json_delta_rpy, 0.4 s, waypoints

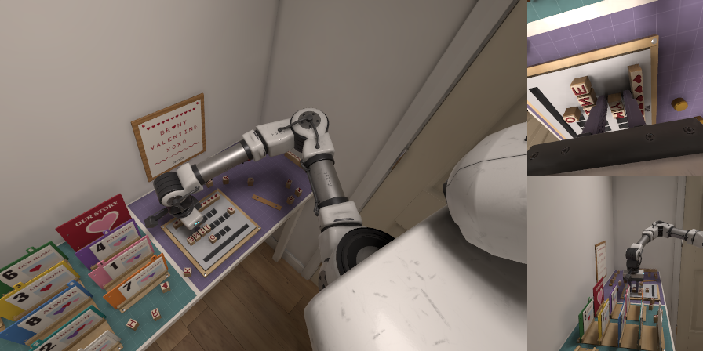R 640 166 31, 5 -20 -98, 96 26 0, 27. Base. Camera 218 287 780, 50 -43 -75, -52 -85 14

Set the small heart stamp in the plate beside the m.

{"arm": {"position": {"x": -14.1, "y": 1.7, "z": 43.2}, "rotation": {"roll": -0.1, "pitch": 0.2, "yaw": 2.2}, "grip": 0.29}, "base": {"forward": -0.2, "left": -0.2, "turn_left": 0.0}}
